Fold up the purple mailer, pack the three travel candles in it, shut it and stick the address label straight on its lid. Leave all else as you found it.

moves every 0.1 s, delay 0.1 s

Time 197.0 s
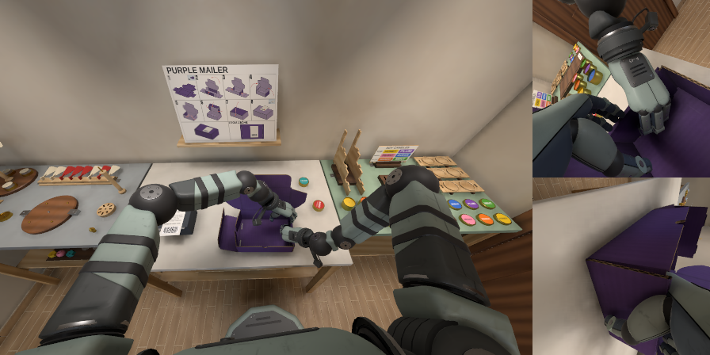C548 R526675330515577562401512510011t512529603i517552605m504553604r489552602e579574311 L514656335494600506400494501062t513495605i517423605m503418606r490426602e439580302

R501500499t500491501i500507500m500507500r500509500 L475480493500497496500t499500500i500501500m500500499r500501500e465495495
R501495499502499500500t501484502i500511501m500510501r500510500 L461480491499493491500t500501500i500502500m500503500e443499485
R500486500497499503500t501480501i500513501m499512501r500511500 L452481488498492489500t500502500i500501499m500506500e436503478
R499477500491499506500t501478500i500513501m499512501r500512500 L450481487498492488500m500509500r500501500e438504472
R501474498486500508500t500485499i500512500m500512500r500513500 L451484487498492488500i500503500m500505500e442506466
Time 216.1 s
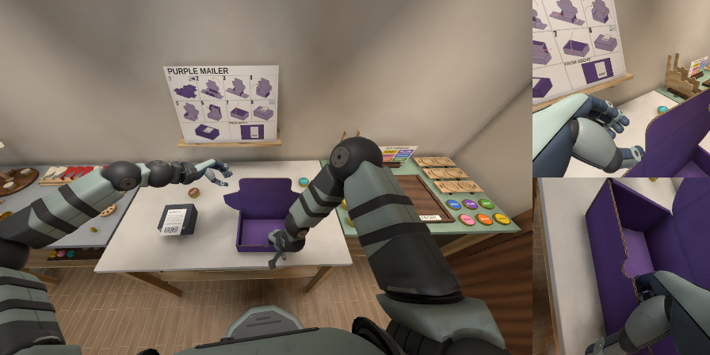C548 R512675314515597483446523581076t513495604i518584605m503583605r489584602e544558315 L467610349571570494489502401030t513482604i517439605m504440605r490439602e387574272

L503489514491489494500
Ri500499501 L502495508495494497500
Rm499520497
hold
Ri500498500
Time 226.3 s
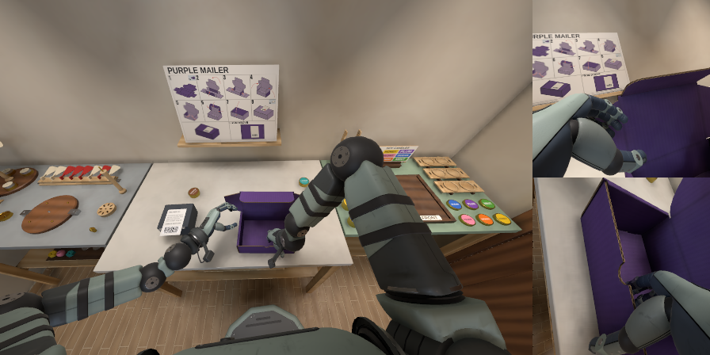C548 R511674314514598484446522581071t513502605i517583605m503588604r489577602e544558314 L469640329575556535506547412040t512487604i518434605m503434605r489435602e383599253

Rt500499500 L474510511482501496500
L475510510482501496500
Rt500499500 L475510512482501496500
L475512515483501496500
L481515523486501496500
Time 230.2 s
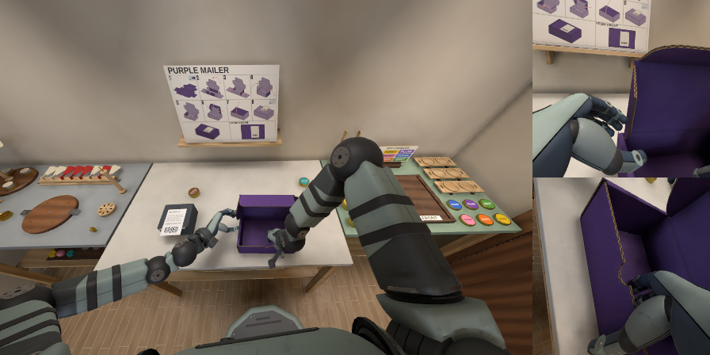C548 R511675314514598484446521581072t513500605i517582605m503587604r489577602e545558314 L473649330579554529524517404039t512487604i517435606m504435605r489434602e387604257

L521499504506492499500i501503499
L519499505505493499500i501501500
L513500504503495500500i501500500
L505500501501499500500i501499500
L495501496498504500500i501498500
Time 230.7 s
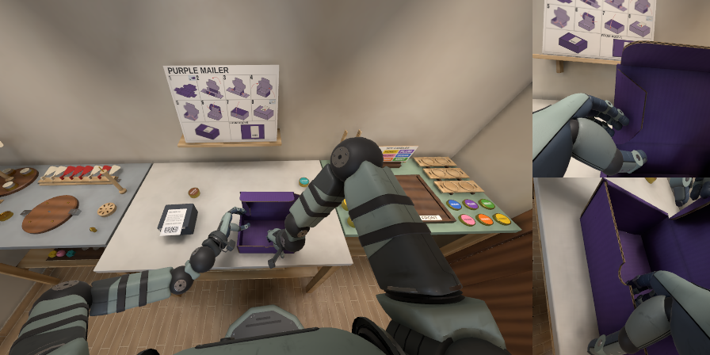C548 R511675314514598484446521581072t513500605i517582605m503587604r489577602e544558314 L481648332575550544536524410038t512487604i518438605m504434605r489434602e395614261

L487501490496508500500i501497501e481482488
L485500485496507501500
L488499480497504501500i500498500
L492498478i500499500
L494499479
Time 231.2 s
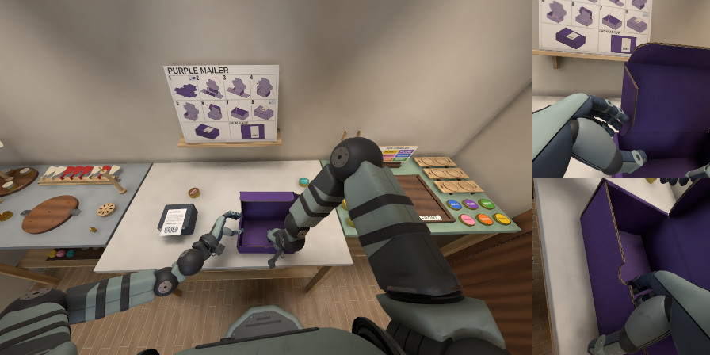C548 R511675315514598484446521581072t513500605i517582605m503587604r489577602e544558314 L475649325578553535528520406040t512487604i519434605m504434605r489434602e387607254

L497499487i499500500
L499499495
hold
hold
hold
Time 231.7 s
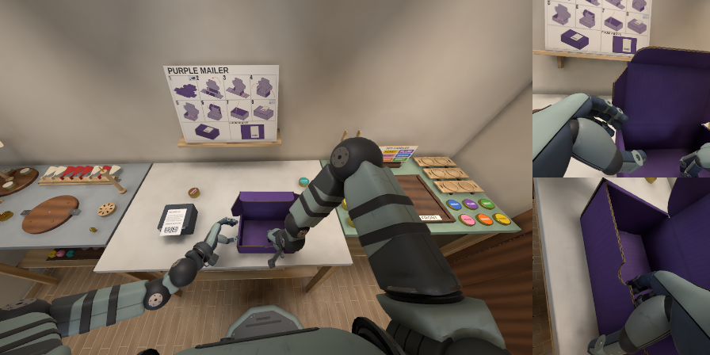C548 R511675315514598484446521581072t513500605i517582605m503587604r489577602e544558314 L473648320578553534528520406040t512487604i518434605m504434605r489434602e386606252

R506489494496499498500t500503500i500497501m500495502 L502499495499504505500t500502500i500498500m500498500r500497500
R507470494498498499500t500516500i500490501m500491502e513471494 L503499490498508510500t500506500i500495500m500494500r500494500
R506461497504495503500t501530497i500483501m500489500e522467492 L504497490497511514500t500509500i500492500m500491500r500491500
R507466495508493507500t502539491i500477498m500486499r500498500 L504497493497512515500t500511500i500490500m500490500r500490500
R507477496508494507500t499491500i500505499m500501500 L503498496497509513500t500511500i500489500m500489500r500489500
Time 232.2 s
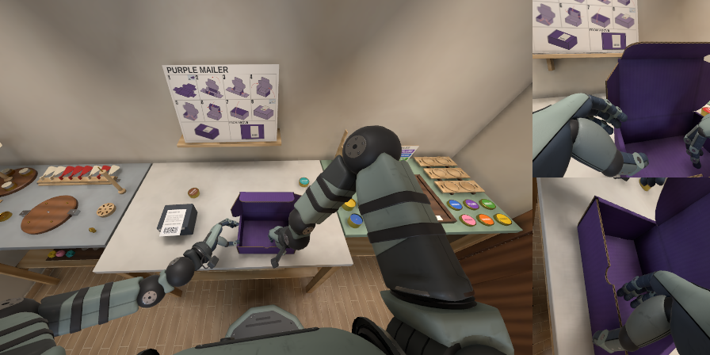C548 R513665312513598486442519580048t513515605i517572606m503579605r489577602e549549311 L474648316574562526517519403050t512492604i518429605m504429605r489429602e384602251

R505489499505497504500t499480502i500509499m500501500r500494500 L502499499498505507500t500510500i500490500m500491500r500490500
Ri500507500m500499500
Ri500496500m500494500r500495500
Rr500495500
Ri500495500m500495500r500495500 L501500498
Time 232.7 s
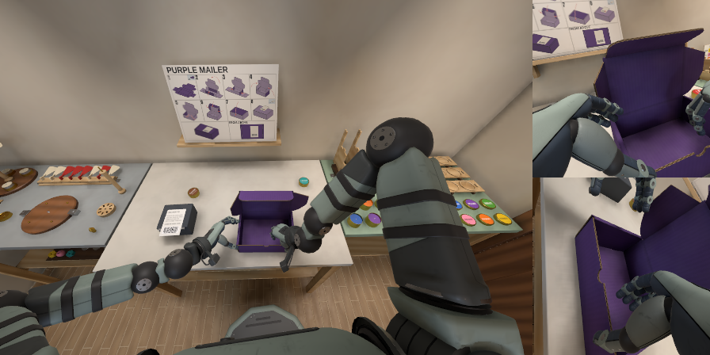C548 R514659312507600494437509577050t513508605i517570605m503573605r489571602e556546310 L474648316568571517506518402076t512505604i518416605m504417605r489416602e382597253

Rm500495500r500497500
Rt500513499i500494499m500497499
Rt500501500i501500500m500499500
R501499499t500501500m500499500
R507494500502500502500t500499500i500502500 L501499498499503504500
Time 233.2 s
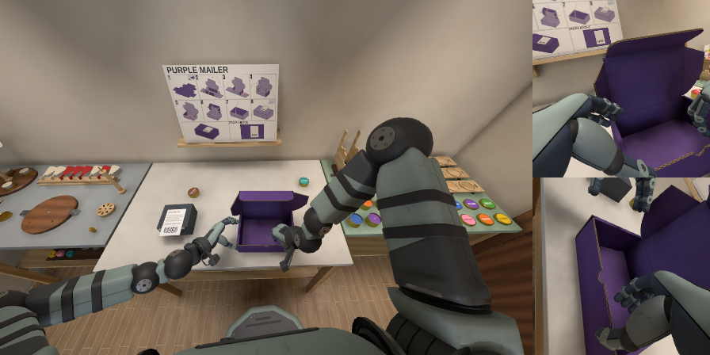C548 R514659312507600494437509577039t513514604i517563605m503567605r489566602e556546311 L474648316568571517506518402076t512505604i518416605m504417605r489416602e382597253

R517487501504499505500 L503499497498506509500
R524482502506499507500 L504498497498509512500
R527480503507500507500 L505499497497510514500
R529483506503504507500 L504499497497510514500
R531488510498509507500 L503499497497511515500
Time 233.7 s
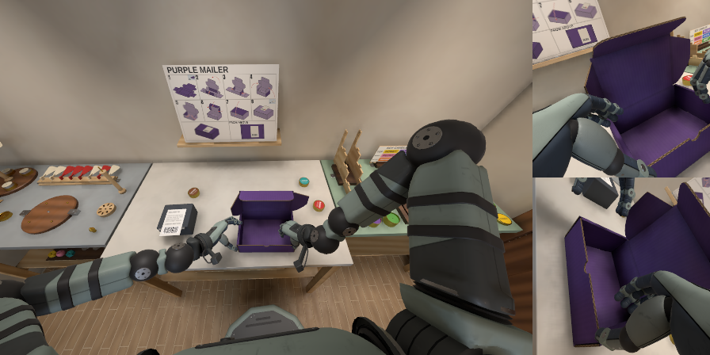C548 R522653313499600501436499577041t513513604i517565605m503566605r489566602e576545307 L475648314558581508493514401076t512505604i518416605m504417605r489416602e382592257

R529492511495512509500 L503499497497511515500
R524495511495512511500 L503499498496511516500
R519497511496511513500 L504500497496512516500
R516497510496510514500 L505499497496512516500e518486530
R514498509496510515500 L505500497496512516500e521487530
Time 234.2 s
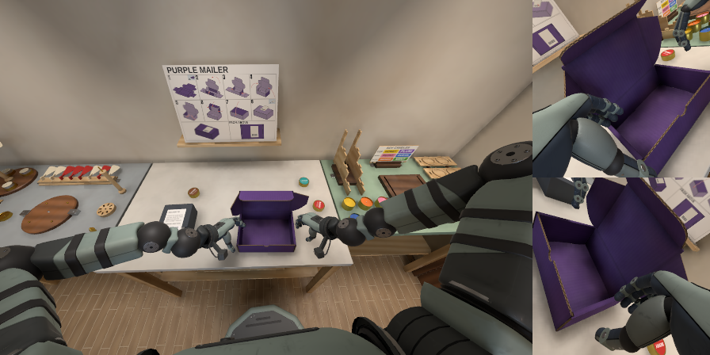C548 R534649319482598497452494588041t513513604i517565605m503566605r489566602e599547294 L476648313534594493471503404076t512505604i518416605m504417605r489416602e388584270

R513498509497510515500 L505501497497511515500e524485529
R512499508497509515500 L505501497497511515500e526482529
R512498508497509515500 L506502497497511515500e529483528
R512499508497509515500 L508503496496512516500e533487529
R511498509497509515500 L510505496496512516500
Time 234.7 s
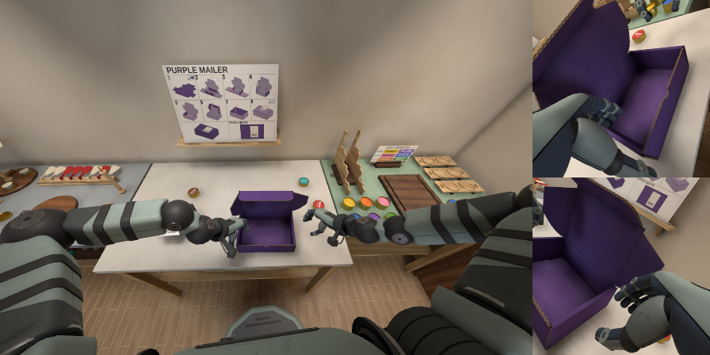C548 R540648324453588496472490596041t513513604i517565605m503566605r489566602e613557282 L477649312503598482452485413076t512505604i518416605m504417605r489416602e403575288

R511500508496509515500 L517515497497509512500
R511499508496510515500 L524529498499505507500
R510499509497510515500 L521539498
R510499510497509515500 L512541498500501501500
R509501511497509515500 L503536498e506528499
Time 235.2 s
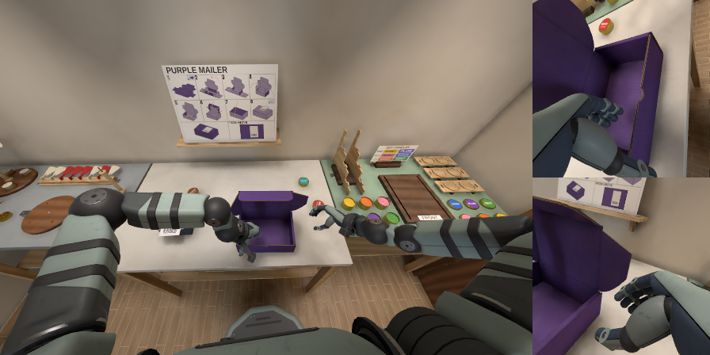C548 R545647329433574500490491599041t513513604i517565605m503566605r489566602e617563277 L485659311485597479446474420076t512505604i518416605m504417605r489416602e418578296

R508502514497509515500 L500528499
R506507523497508512500 L499521499
R501512533498505508500 L500518499
R497511528499502505500 L500513499
R497506513500501502500
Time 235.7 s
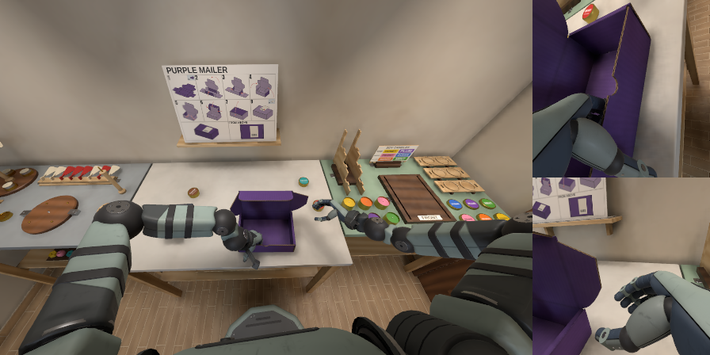C548 R548650341418557507505496600041t513513604i517565605m503566605r489566602e615571282 L487674311485596479446474420076t512505604i518416605m504417605r489416602e420589296

R499501502 Lm500498500
Li500497499m499497501
Li500497499
Li500497499
R499499500 Li501496499
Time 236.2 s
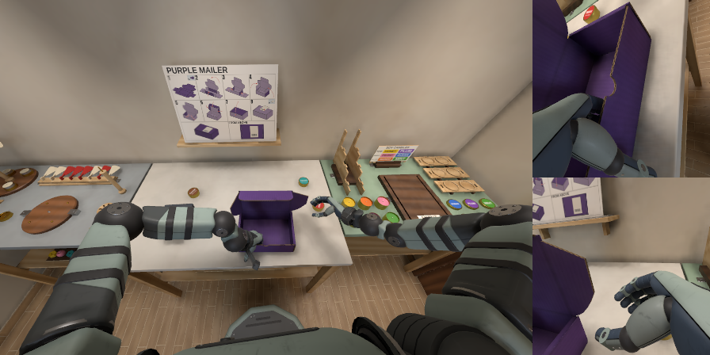C548 R548651344417556507506496600041t513513604i517565605m503566605r489566602e613573286 L487674312486597480445476420075t512505604i517418606m503418605r489416602e420589296

R498499500 Lm500496501
Li501496499
Lm500495501
Li500499500m499494501
Li499502501
R495499500 Lm499493501
R483499502 L497506498
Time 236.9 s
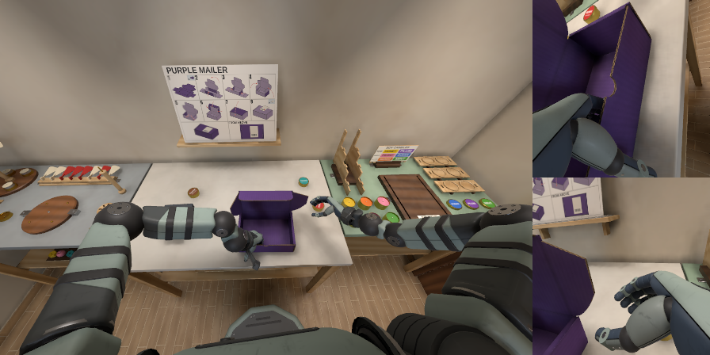C548 R547651344417556507506496600041t513513604i517565605m503566605r489566602e613573286 L487674312486597481445476420076t512505604i518415605m503418605r489416602e420589296

R471500504500499500500 L497508498
R465500505 L497509498i500501500m500492500
R469500502 Lm500491500
R482500494 L496510497m500490500
R495500486501501500500 Lm499489500
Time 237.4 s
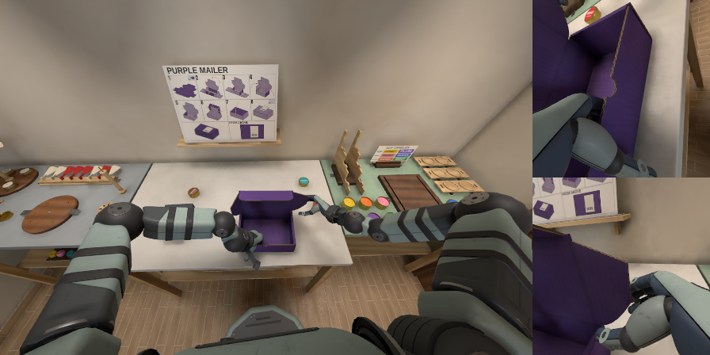C548 R534651346417556507505496600041t513513604i517565605m503566605r489566602e607574294 L488674312487597481445477420075t512505604i518416605m504420605r489416602e420589296

R502500481 Lm499488500
R502500481501502500500 L497509497m499487500
R501500485501502500500
R499500487501502500500 Li501500500m500486500
R500500487501502500500m500498500 Lm500485499
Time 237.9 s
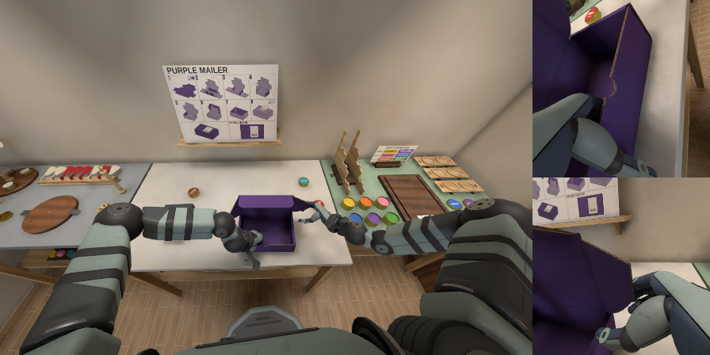C548 R534651337418556511509494599043t513513604i517568605m503568605r489566602e610576291 L488674312487597482445478420075t512505604i517416605m503420605r489416602e420589296

R499499486502502500500i500496500m500497500
R496497485502502500500m500496500 Lm499484499
R491495486503503500500i500494500 Lm499483499
R487494488504506500500i501493500m500497499
R483495492505508500500i501493500 Li500501500m499482499
